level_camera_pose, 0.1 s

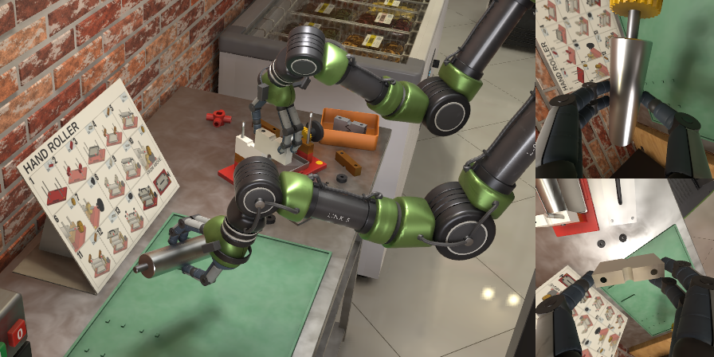R 67 783 1386, 0 100 0, 66 0 -75, 78, tips 0 -47 145, 12 55 146, -12 41 146. L -87 828 1032, -64 62 46, 35 77 -54, 37, tips 0 28 145, 12 -26 146, -12 -26 146. Base. Camera 1859, 4 54 84, 100 -7 0
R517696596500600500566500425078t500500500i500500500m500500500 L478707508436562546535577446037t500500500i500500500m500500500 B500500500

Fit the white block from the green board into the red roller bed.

R517696597500600500566500425064t500519499i500474499m500496500 L478706508436562546535577446022t500465485i500528489m500529488 B490443501
